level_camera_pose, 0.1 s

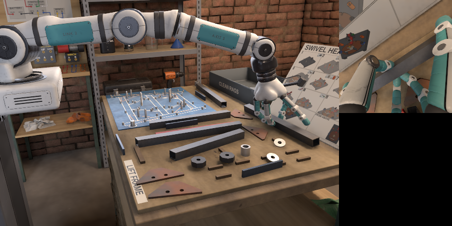R 346 357 905, 26 97 2, -91 25 -32, 21, tips 0 -18 144, 106 -34 135, 7 17 144, -8 17 144, -105 -34 136. Base. Camera 394, -1 33 94, 100 4 0
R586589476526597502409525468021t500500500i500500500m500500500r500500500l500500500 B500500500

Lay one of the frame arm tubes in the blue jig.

R586581477527596503409526467006t500524484i494502504m493479487r506480488l506502504
